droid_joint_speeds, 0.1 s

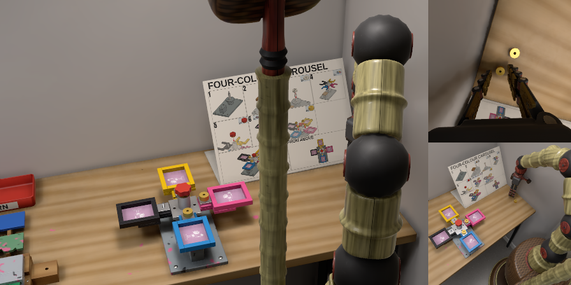R joints 18 6 31 95 0 47 -48, 536 -158 46, 0 0 -100, -51 86 0, 41. Torso joints 121. Camera -799 341 1059, 84 -7 -54, -11 -99 -5

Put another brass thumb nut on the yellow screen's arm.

[0.00, 0.01, 0.01, 0.00, 0.00, -0.03, 0.00, 0.69, 0.000]
